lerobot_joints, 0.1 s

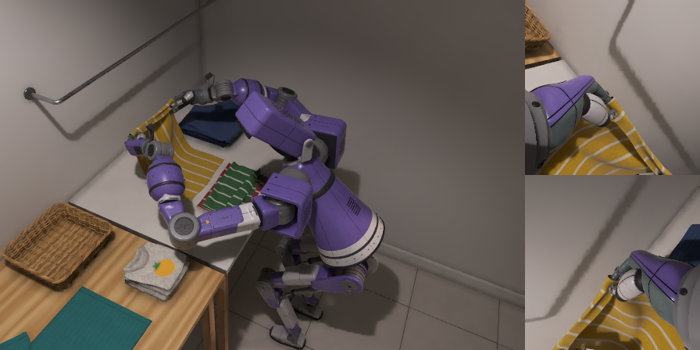R joints 119 47 -65 100 54 -52 135, 695 -95 1049, 48 85 -22, 77 -53 -36, 0, tips 14 51 120, 22 55 126, 4 55 125, -13 49 122. L joints 121 51 -68 100 59 -49 132, 693 123 1052, 48 -85 -23, -77 -53 36, 0, tips 16 -50 120, 21 -59 126, 4 -55 123, -13 -52 122. Torso joints 266. Base. Camera -191 1063 2032, 27 -67 -69, -90 -42 5
{"right_j1.pos": 119.4, "right_j2.pos": 46.7, "right_j3.pos": -65.5, "right_j4.pos": 100.2, "right_j5.pos": 54.0, "right_j6.pos": -51.8, "right_j7.pos": 135.3, "right_grip.pos": 0, "right_thumb_x.pos": 13.7, "right_thumb_y.pos": 51.2, "right_thumb_z.pos": 120.1, "right_index_x.pos": 22.4, "right_index_y.pos": 55.3, "right_index_z.pos": 125.9, "right_middle_x.pos": 3.7, "right_middle_y.pos": 54.8, "right_middle_z.pos": 124.9, "right_ring_x.pos": -12.8, "right_ring_y.pos": 48.9, "right_ring_z.pos": 122.0, "left_j1.pos": 121.4, "left_j2.pos": 50.8, "left_j3.pos": -67.5, "left_j4.pos": 99.9, "left_j5.pos": 58.7, "left_j6.pos": -49.2, "left_j7.pos": 132.1, "left_grip.pos": 0, "left_thumb_x.pos": 15.7, "left_thumb_y.pos": -50.2, "left_thumb_z.pos": 120.3, "left_index_x.pos": 20.6, "left_index_y.pos": -59.2, "left_index_z.pos": 126.1, "left_middle_x.pos": 4.2, "left_middle_y.pos": -55.0, "left_middle_z.pos": 123.4, "left_ring_x.pos": -12.6, "left_ring_y.pos": -52.0, "left_ring_z.pos": 121.7, "t1.pos": 266.4, "forward.pos": 0.0, "left.pos": 0.0, "turn_left.pos": 0.0}

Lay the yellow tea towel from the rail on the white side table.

{"right_j1.pos": 119.0, "right_j2.pos": 43.9, "right_j3.pos": -66.2, "right_j4.pos": 94.6, "right_j5.pos": 53.8, "right_j6.pos": -50.2, "right_j7.pos": 132.9, "right_grip.pos": 0, "right_thumb_x.pos": 19.2, "right_thumb_y.pos": 73.3, "right_thumb_z.pos": 107.1, "right_index_x.pos": 19.2, "right_index_y.pos": 33.2, "right_index_z.pos": 115.5, "right_middle_x.pos": 5.0, "right_middle_y.pos": 45.9, "right_middle_z.pos": 120.4, "right_ring_x.pos": -12.8, "right_ring_y.pos": 48.8, "right_ring_z.pos": 122.0, "left_j1.pos": 121.7, "left_j2.pos": 48.2, "left_j3.pos": -69.5, "left_j4.pos": 94.6, "left_j5.pos": 58.4, "left_j6.pos": -47.3, "left_j7.pos": 130.8, "left_grip.pos": 0, "left_thumb_x.pos": 19.6, "left_thumb_y.pos": -72.4, "left_thumb_z.pos": 107.1, "left_index_x.pos": 19.7, "left_index_y.pos": -35.6, "left_index_z.pos": 115.4, "left_middle_x.pos": 4.2, "left_middle_y.pos": -48.4, "left_middle_z.pos": 119.8, "left_ring_x.pos": -12.6, "left_ring_y.pos": -52.8, "left_ring_z.pos": 121.7, "t1.pos": 267.0, "forward.pos": 0.1, "left.pos": -0.1, "turn_left.pos": 0.0}
